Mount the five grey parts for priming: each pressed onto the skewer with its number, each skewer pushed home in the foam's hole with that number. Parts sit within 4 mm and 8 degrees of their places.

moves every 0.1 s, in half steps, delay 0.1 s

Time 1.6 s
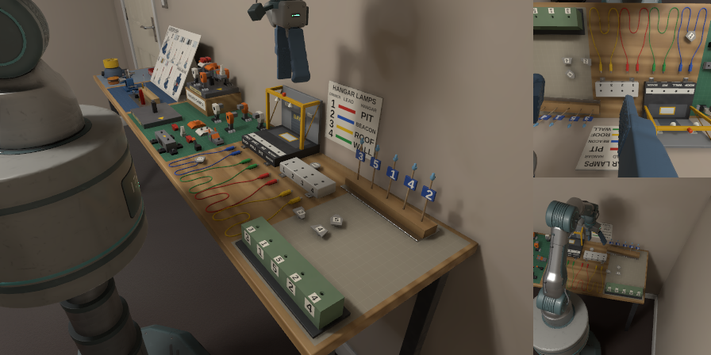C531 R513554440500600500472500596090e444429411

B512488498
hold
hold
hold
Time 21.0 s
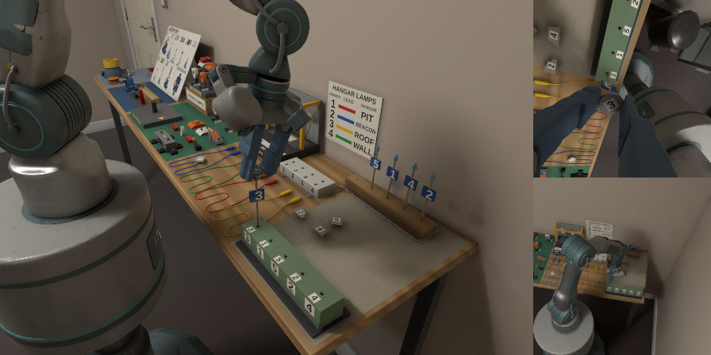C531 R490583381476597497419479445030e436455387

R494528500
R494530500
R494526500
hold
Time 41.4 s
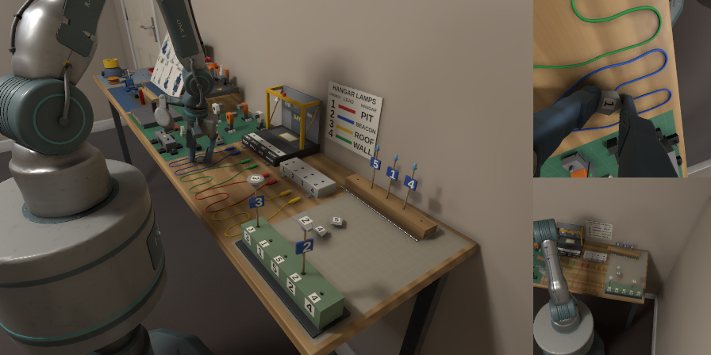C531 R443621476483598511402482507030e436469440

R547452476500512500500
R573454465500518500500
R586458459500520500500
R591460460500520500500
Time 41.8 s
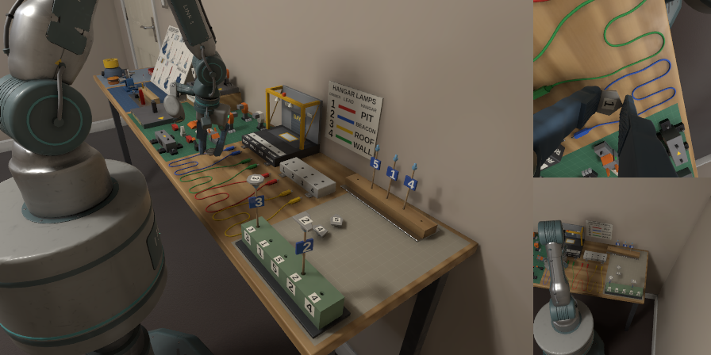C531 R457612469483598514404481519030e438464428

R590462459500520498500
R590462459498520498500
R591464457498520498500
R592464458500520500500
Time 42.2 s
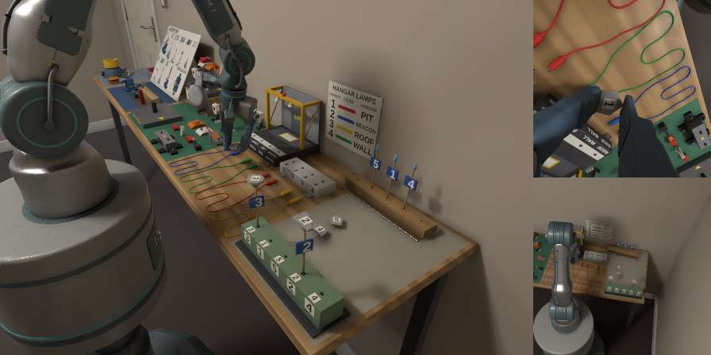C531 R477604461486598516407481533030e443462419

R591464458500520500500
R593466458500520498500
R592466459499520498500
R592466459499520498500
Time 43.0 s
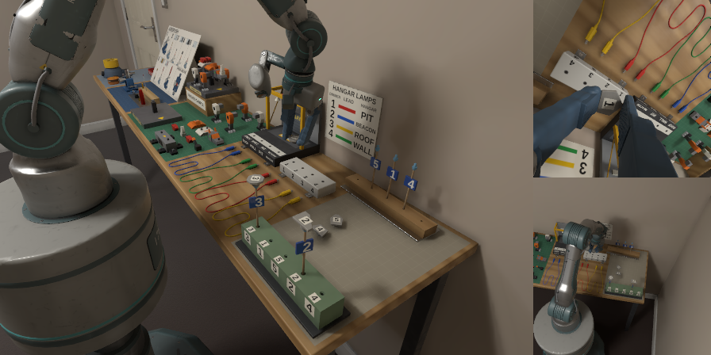C531 R520590443491598520422480560030e455465407

R591468459499520498500
R592470459500520500500
R591470459500520500500
R592470460499520498500
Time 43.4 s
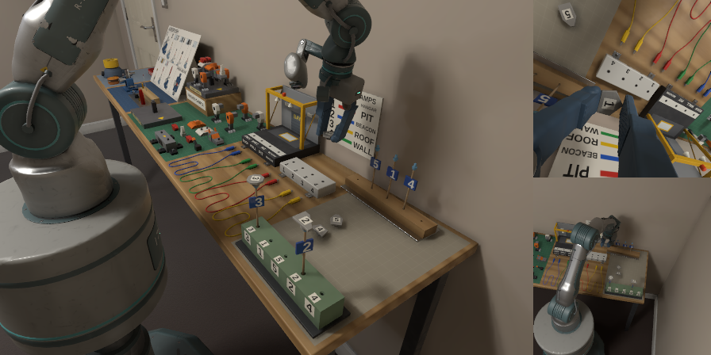C531 R538584435493597521431480570030e463470403

R592472460499520498500
R591472459500520500500
R590476460501520499500
R586480462500520497500
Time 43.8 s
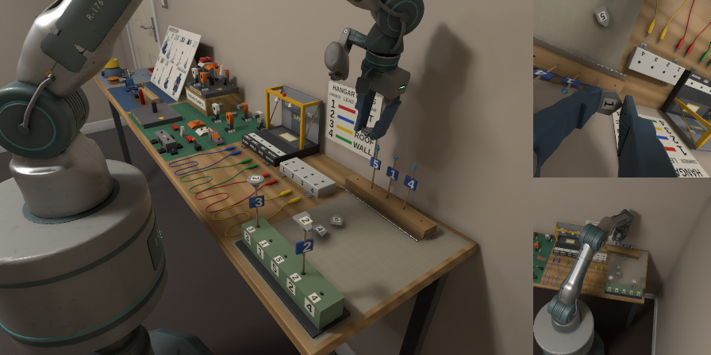C531 R558579426496597522443480579030e473478399

R569488469500516497500
R547496478499510499500
R522500490
R506498499501502498500
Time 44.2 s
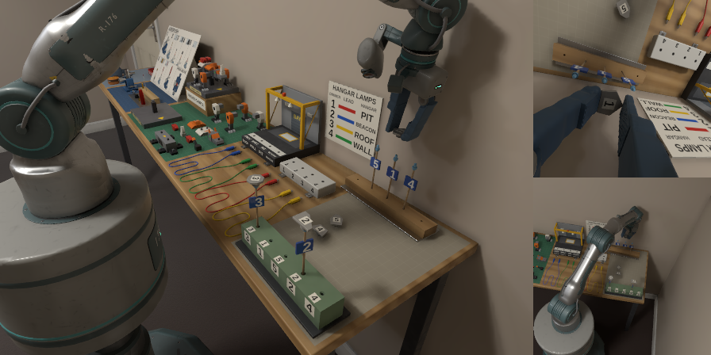C531 R569578421498598522449480584030e480485397

hold
hold
hold
hold
R496498502
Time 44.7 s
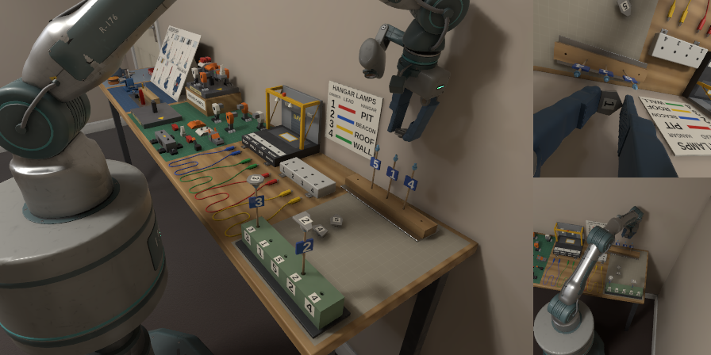C531 R569578421499597523450480584030e480485397

hold
hold
hold
R492508494
R489520488500500503500
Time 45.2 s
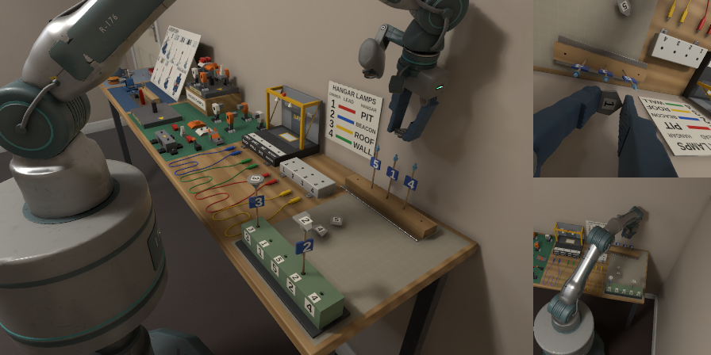C531 R568580420499597523450480584030e479485397

R489524488
R494522492
R495520496
R497518497
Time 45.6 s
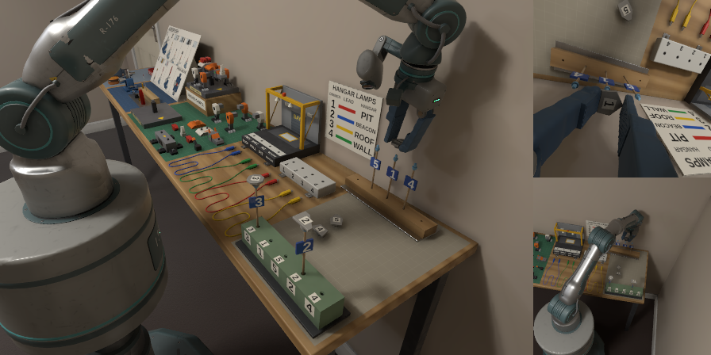C531 R568584419498597523450479584030e480486396

R497518500
R497516500
R499514502
R499512504
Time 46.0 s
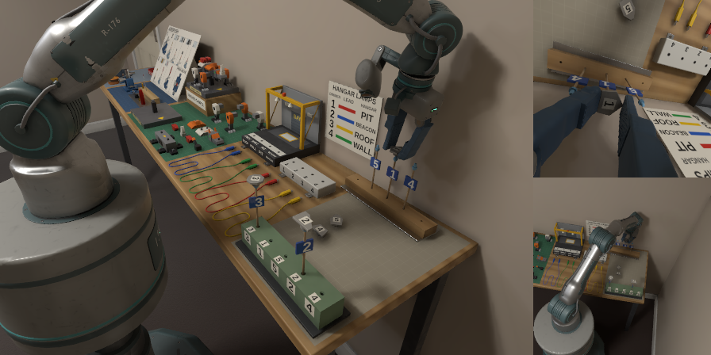C531 R568588419498597523450479584030e482487396

R498518506
R498524506
R497526503
R496522502
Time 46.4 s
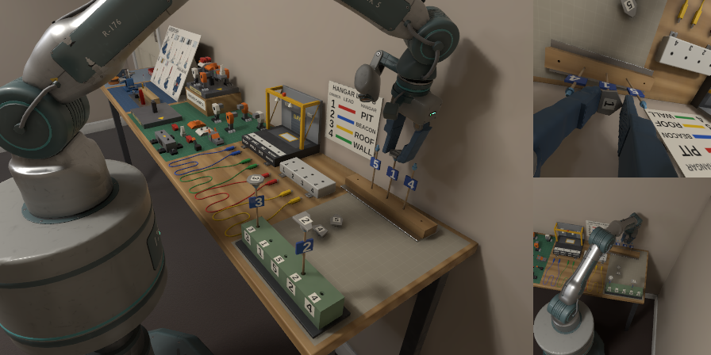C531 R568590420499598522450480584030e482488397

R496508499
R496492499
R496478499
R496466499
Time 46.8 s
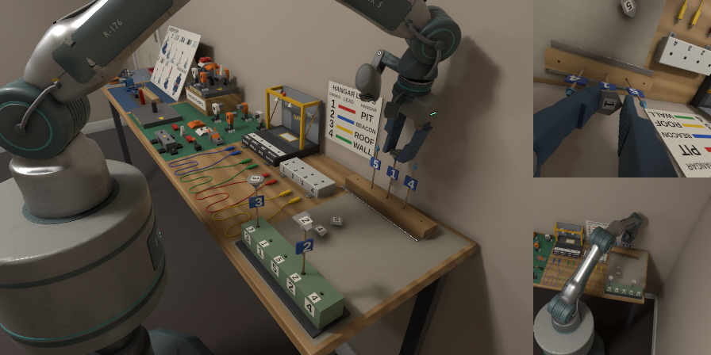C531 R568589419497597523450479584030e482488396

R496470499
hold
hold
hold
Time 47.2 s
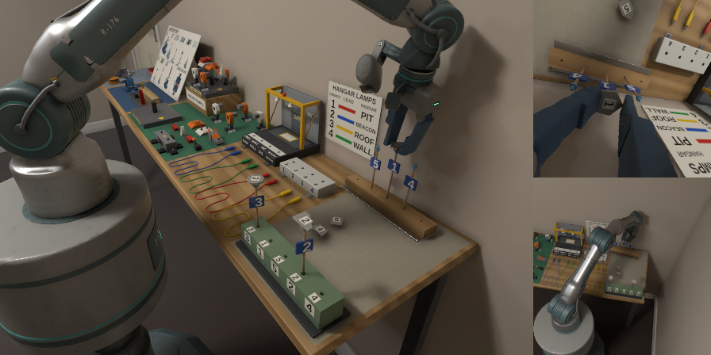C531 R568585419498597523450479584030e481487396

hold
R491472495500508500500
R480450489500518500500
R454444471500536500500
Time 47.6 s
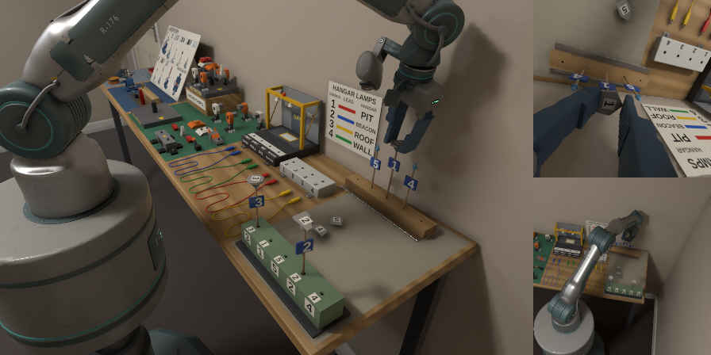C531 R566580418499597523455479587030e478483395

R429456454500552500500
R416468442500558500500
R411478439499560502500
R411488439499560502500
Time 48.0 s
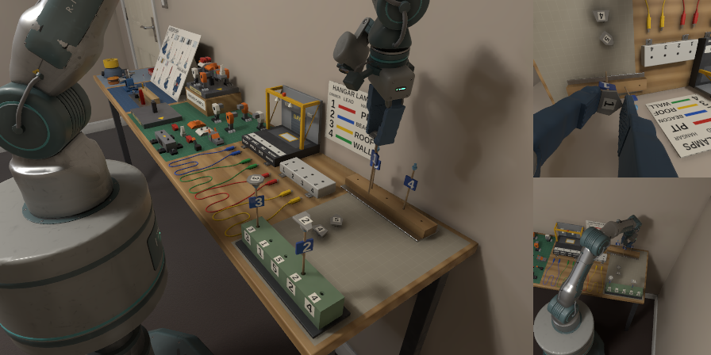C531 R550573407509597522494479598030e459466390

R409492438500560502500
R408496437498560502500
R409498435498560502500
R409500437498560502500
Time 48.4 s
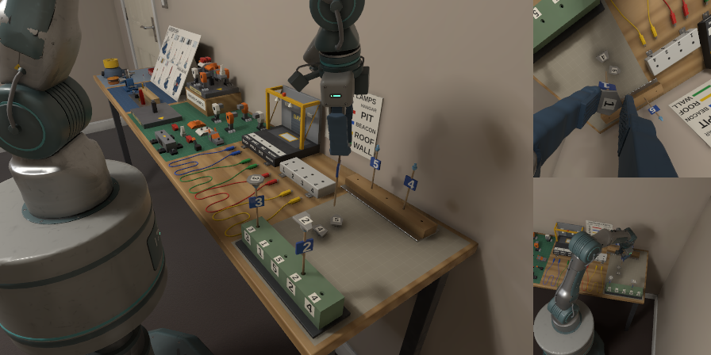C531 R530573393518597516538478590030e440456386

R408500437499560502500
R410502438499558503500
R413504439498556501500
R429504451498546501500
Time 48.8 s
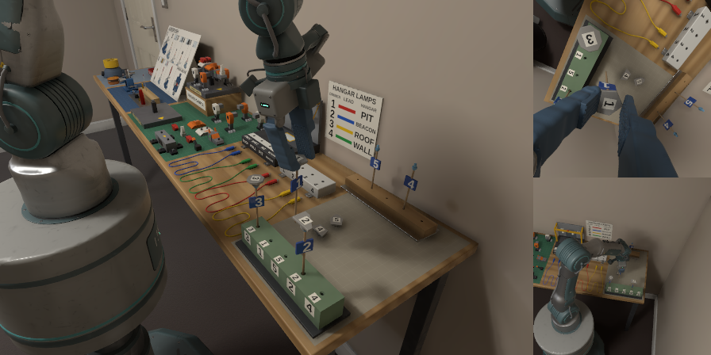C531 R511573380523597507572478566030e423451385

R448502465498532501500
R474500481499518501500
hold
R497498500499500501500
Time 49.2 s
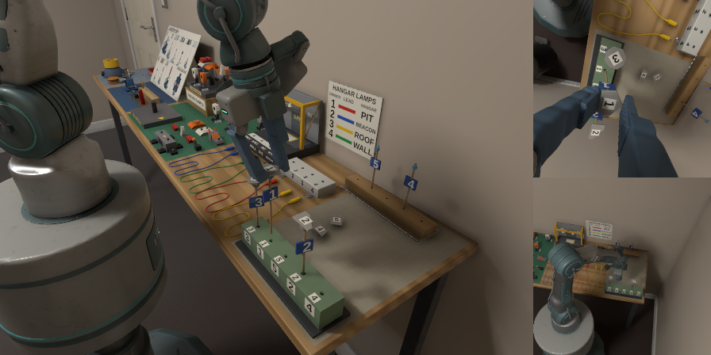C531 R504574375523597503582479553030e418450385

R499498502
hold
hold
R497506500
R497516500498500499500
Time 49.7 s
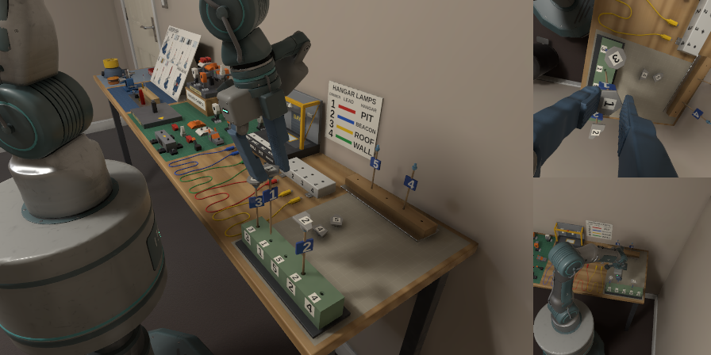C531 R505574375523597503582479554030e418450385

R499520502
R499520502
R497524500
R497528500
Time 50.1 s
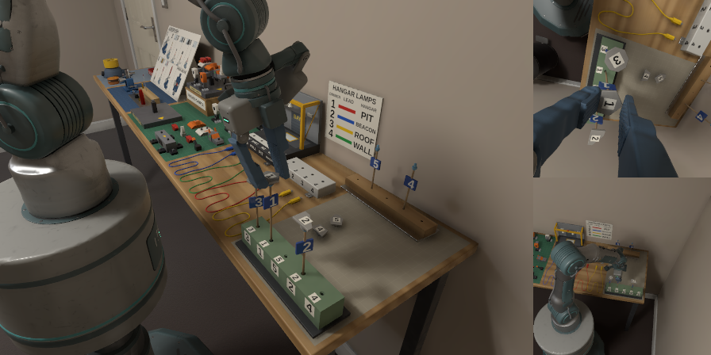C531 R505579375523597503582479554030e422451385

R497528500
R499526502
R500526500
R502530501
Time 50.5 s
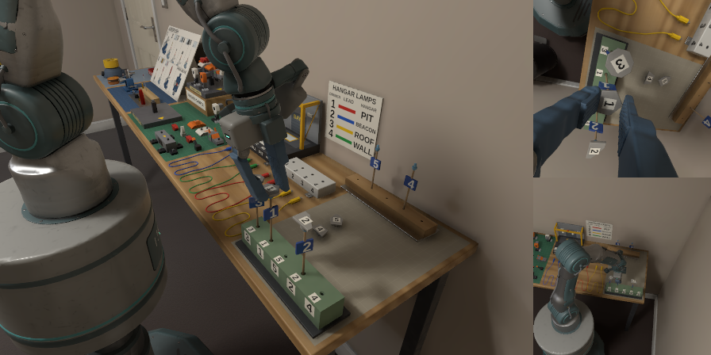C531 R505585375523597503582479554030e427452384

R502530501
hold
R499518502
R497506500
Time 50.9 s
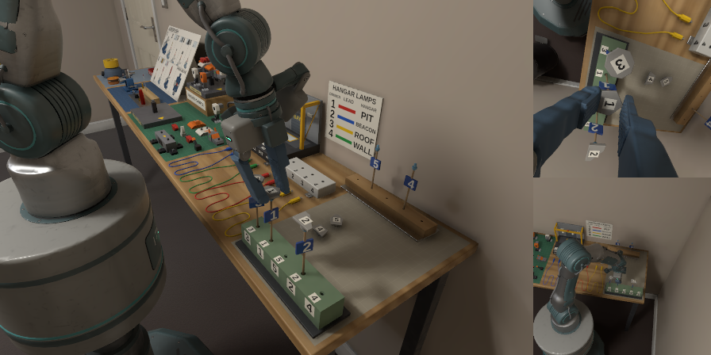C531 R505585375523597502582480554029e428452384

R497504500
hold
hold
R500518500
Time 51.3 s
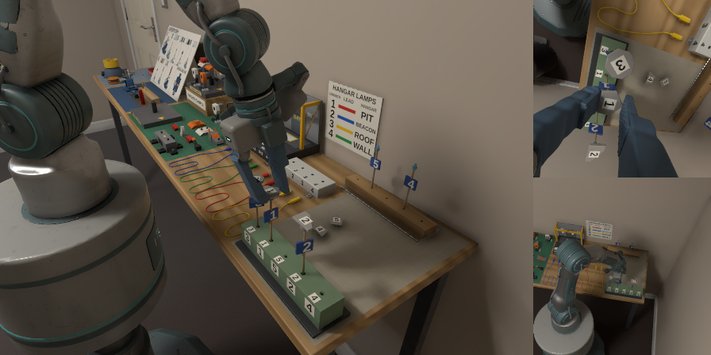C531 R505585375523597502582479554030e427452384

R503532500
R502536501
R502534501
R499520502
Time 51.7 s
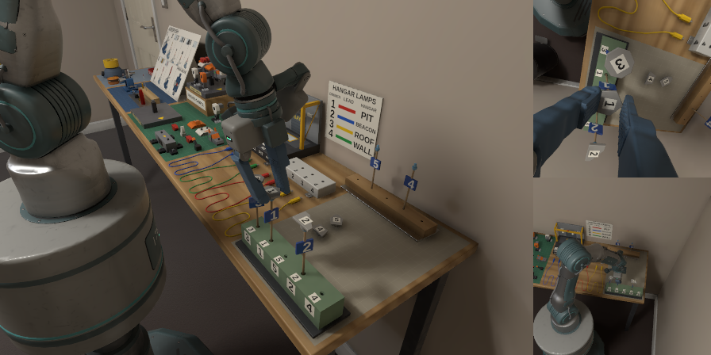C531 R505585375523597502582480554029e428452384

R496508502
R497504500
hold
hold
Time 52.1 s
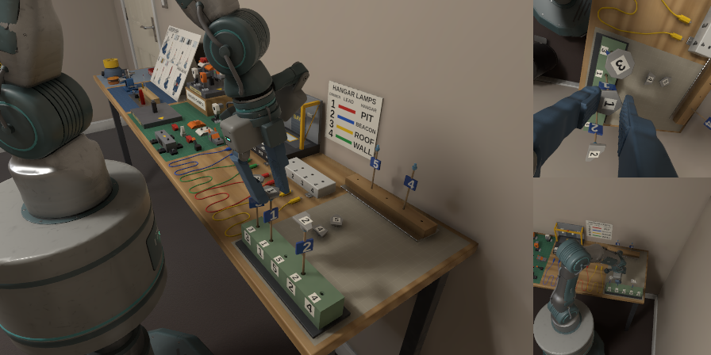C531 R505585375523597502582479554030e427452384

R497504500500500500510
hold
hold
hold
R497494500
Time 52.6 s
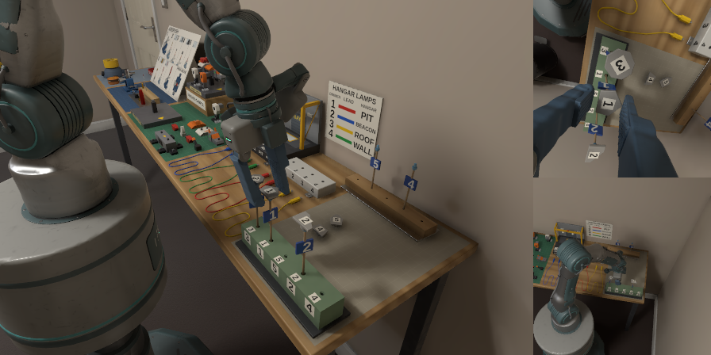C531 R505586375523597502582480554040e427452384

R497470500
R506448505
R530460523
R555490543499500502500
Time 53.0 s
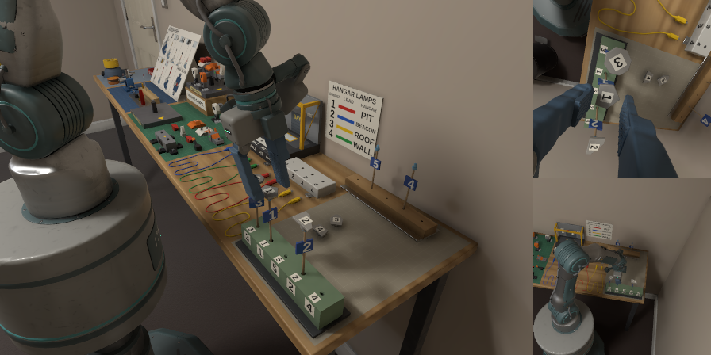C531 R506579376523597502582479554040e424451385

R569524552497502503500
R568544550
R558560543500502500500
R548572537499502502500
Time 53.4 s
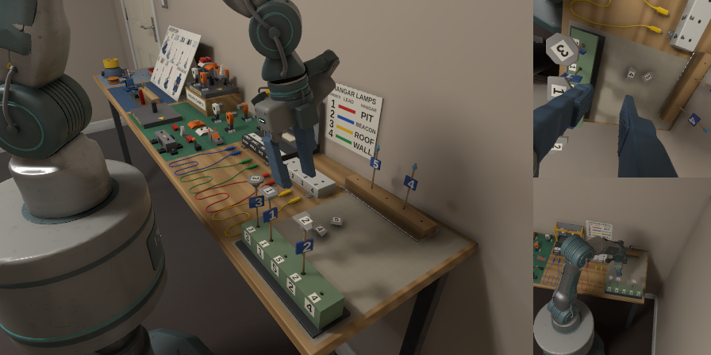C531 R522587387521598501583482553040e441456388

R538582529
R530588524500502500500
R520590516500502500500
R513588510499502502500
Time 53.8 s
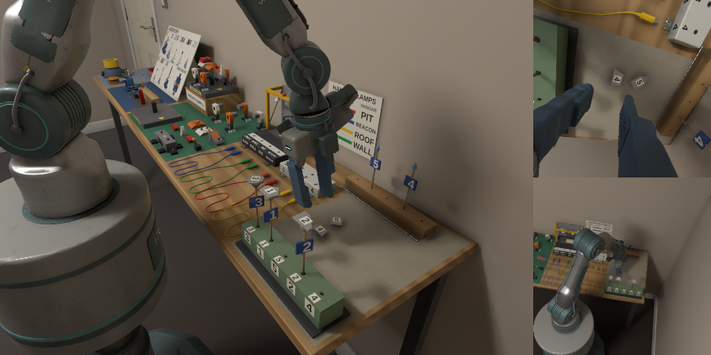C531 R529604392519598500584484552040e459466391

R505570504
R499550502
R497524500
R497506500
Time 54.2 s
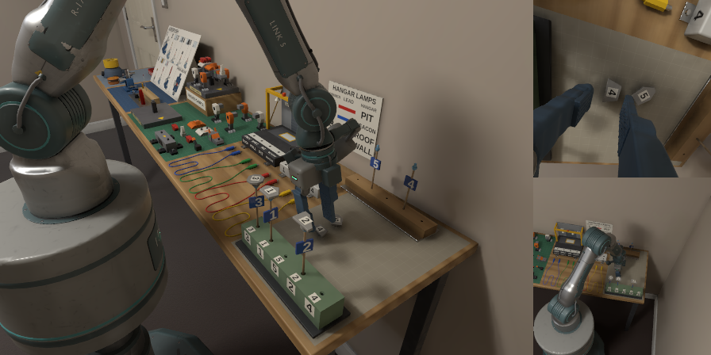C531 R530618393519598499584484552040e468473391

hold
hold
R498506503500500500488
R496514505
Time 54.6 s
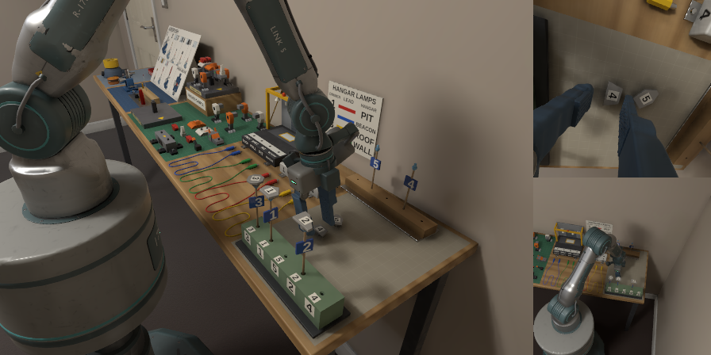C531 R530618393519598499584484552040e468473392

R498520503
R497520500
R497516500
R497510500
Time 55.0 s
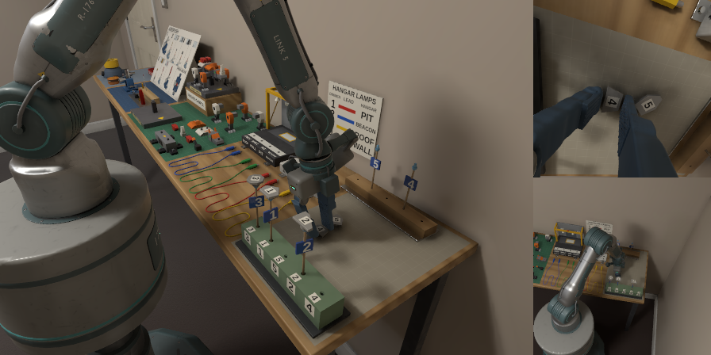C531 R530623394519598499584484552028e471476392

R497504500
hold
hold
hold
R500498500500500500472
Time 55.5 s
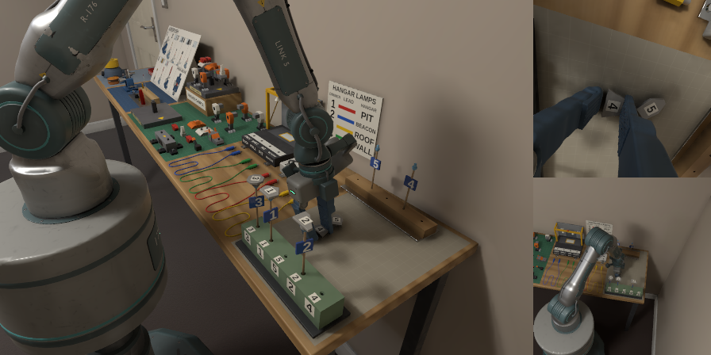C531 R530624394519598499584484552028e472477392

hold
hold
R497498500
hold
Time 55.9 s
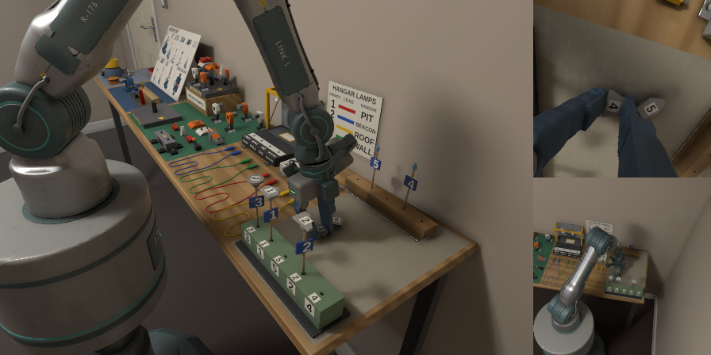C531 R530624394519598499584484552022e472477392

hold
R500486503500496500500
R505466504500490500500
R517448508500478500500
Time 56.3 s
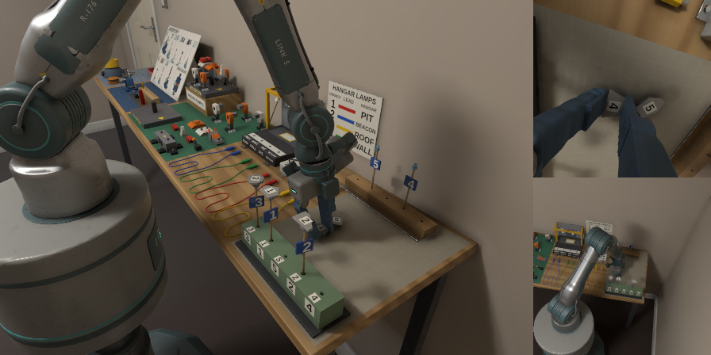C531 R530621394519598500582484554021e470475392

R537438515501462498500
R556434521501450499500
R563436523501444499500
R564438524502444499500
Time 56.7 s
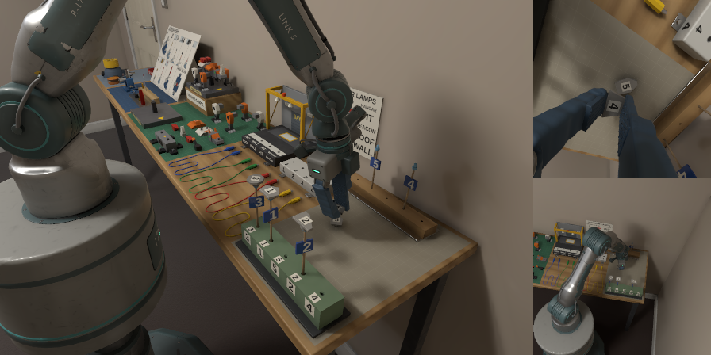C531 R541608397518598506560484579021e467472391

R564438524502444499500
R567440524502444499500
R565440524502444499500
R565442522502444500500
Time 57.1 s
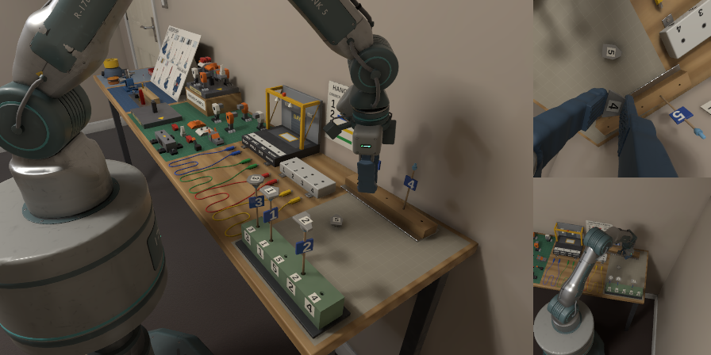C531 R556596402514598514523484596021e470475391

R565442522502444498500
R564444523500444498500
R562444524500446498500
R555452519500454498500
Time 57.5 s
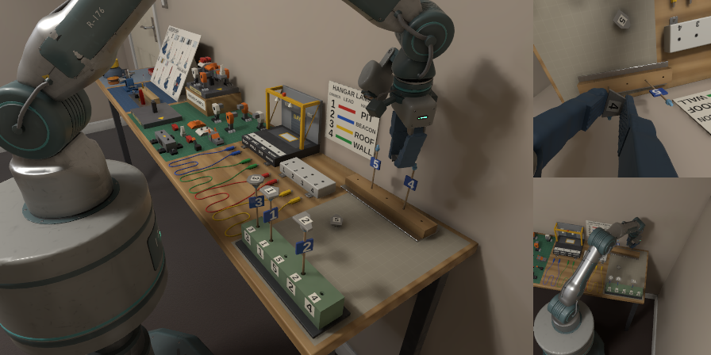C531 R570584407507598518482483597021e478483392

R541464515503464499500
R524478510502478501500
R507488503500490500500
hold
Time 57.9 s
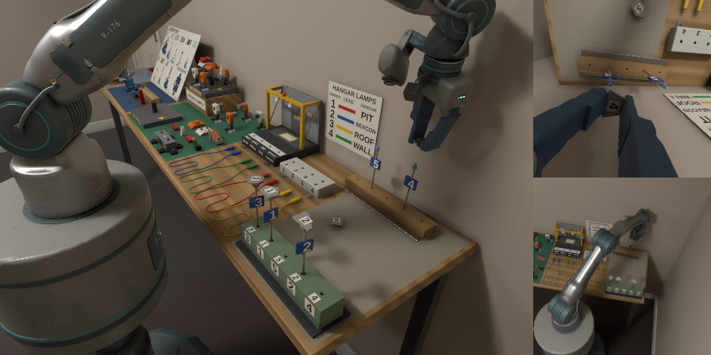C531 R577579409503598520465483592021e483489392

hold
hold
R493516496502500501500
R489532492503498504500
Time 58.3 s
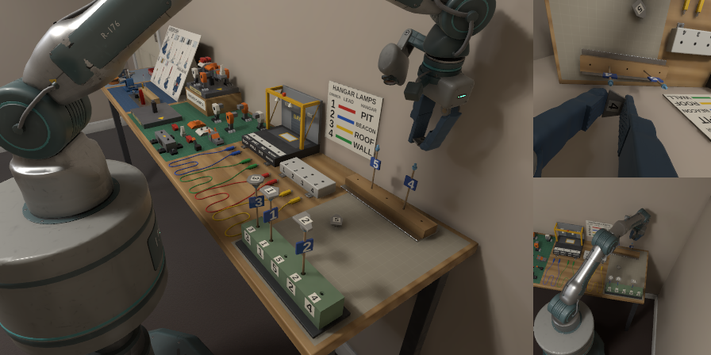C531 R576580409503598520464482592021e483489392

R490536493
R495530497
R497522501
R497518501
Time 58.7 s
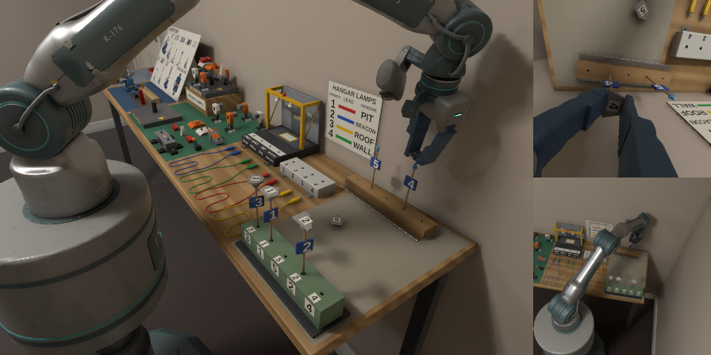C531 R576587408501598521464481591021e485491391

R496514500
R496512500
R496518500
R496526503
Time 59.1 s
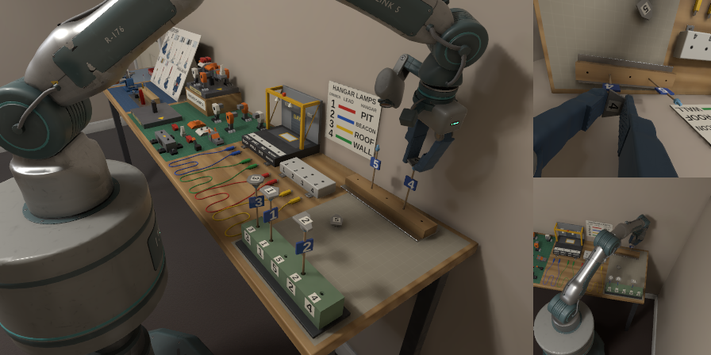C531 R575590407502598521464481591021e485492391

R496526503
R496524503
R495510502
R496494500
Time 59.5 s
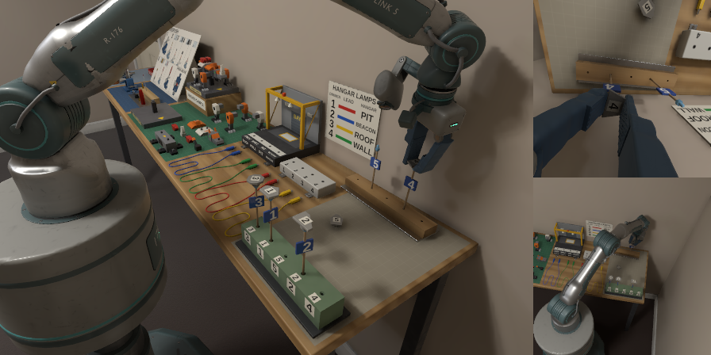C531 R576591407502598520464482591021e486492391

R496478500
R494466499
R494470499
hold
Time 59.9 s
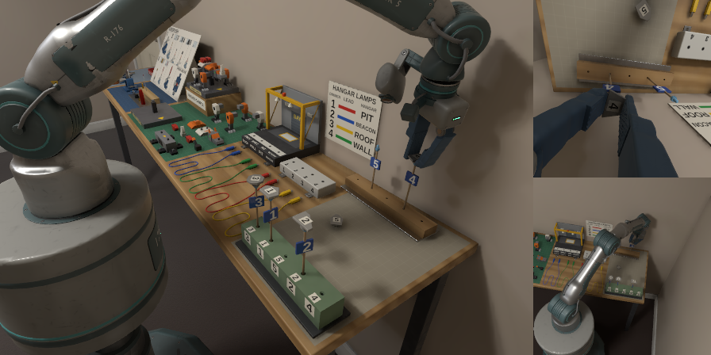C531 R575586407502598521464481591021e484490391

hold
hold
hold
hold
R495474497500506500500
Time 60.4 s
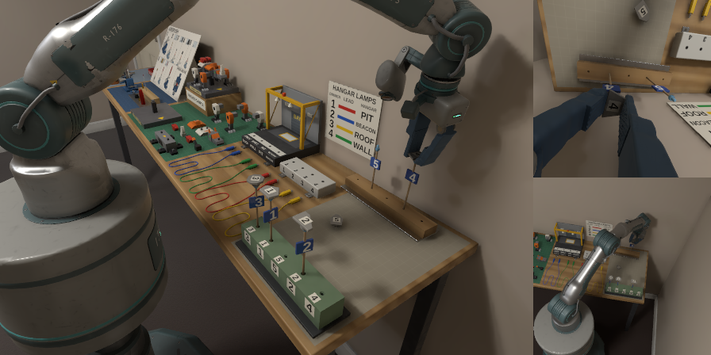C531 R575586407501598521464481591021e484490391

R488452489500514500500
R469446465500528500500
R451456442500540500500
R439466429500546500500
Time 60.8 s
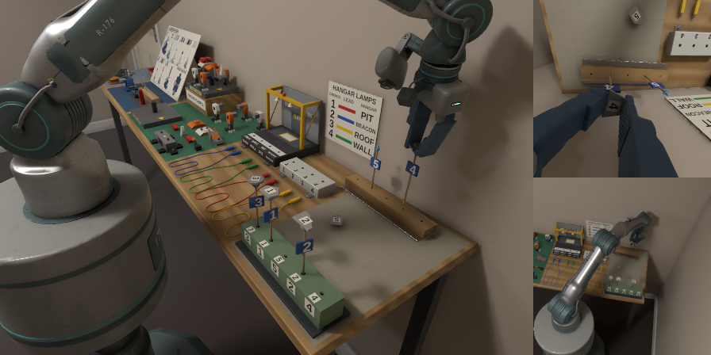C531 R571578402505598521478481596021e476480388

R435476422500546500500
R436486421500546502500
R435490422498546502500
R435492422498548502500
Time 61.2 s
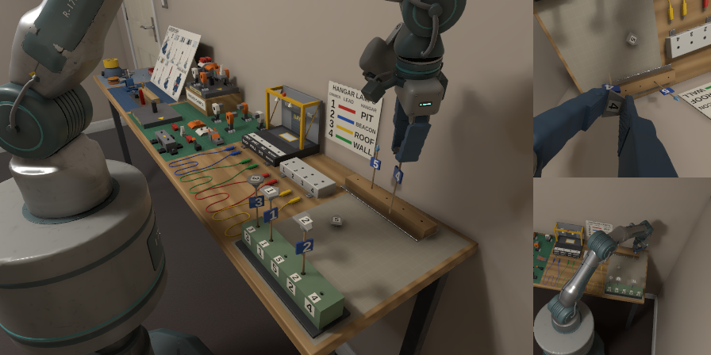C531 R558574385512598518512480597021e462469381

R434494420498548500500
R434496419498546500500
R434498420498546502500
R434498420499546502500
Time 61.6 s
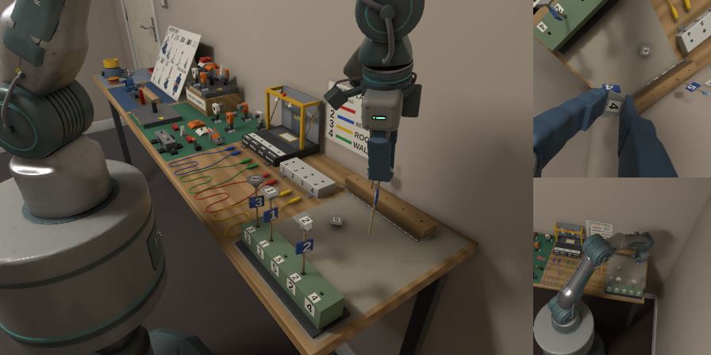C531 R544573368518598513545480587021e450462377

R434500419498546501500
R435500421498546501500
R438502428498544501500
R451502442498536501500
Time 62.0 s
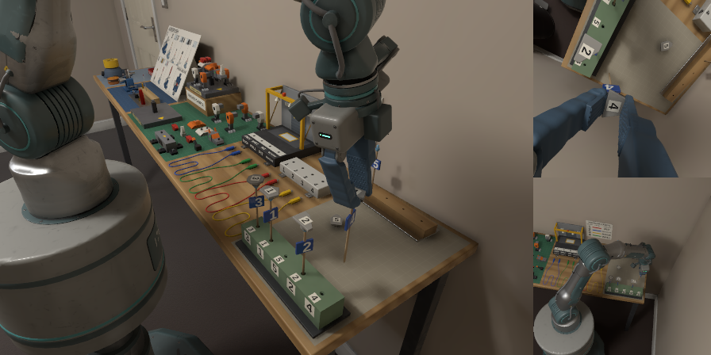C531 R530574350520598506572480566021e441457373

R464500457499524501500
R480498478499512501500
hold
hold
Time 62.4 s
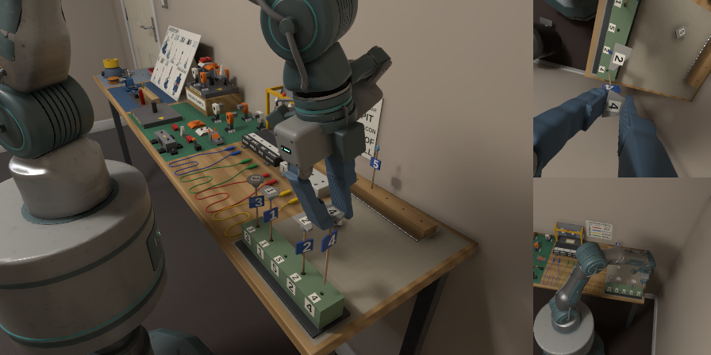C531 R524574342521598503582481555021e438457372

R497498503500500500500
hold
hold
R497506500498500499500
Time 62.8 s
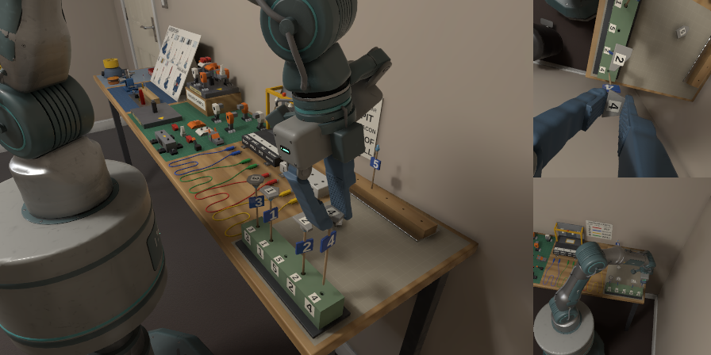C531 R524574343521598503582481554021e438457372

R496516502
R496520502498500499500
R496520502
R496522502
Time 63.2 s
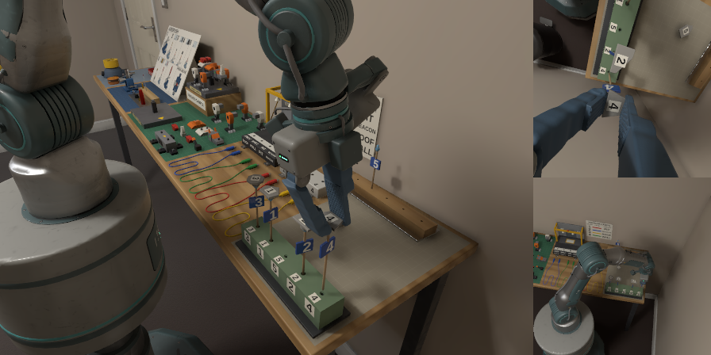C531 R523578343521598502582481555021e440457372

R499526502
R499526502
R499526502
R499528502
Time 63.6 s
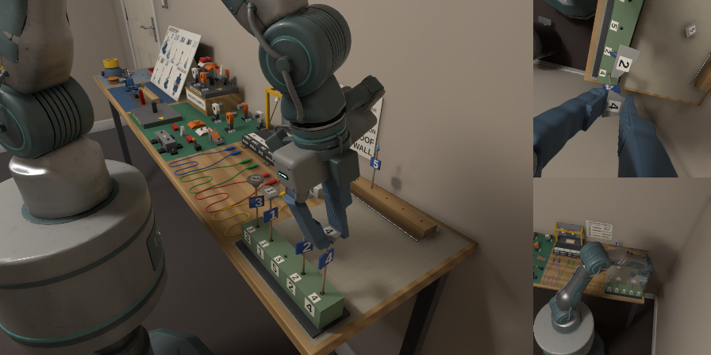C531 R524584343521598502582481555021e444459370

R500530500
R500522500
hold
R499512502
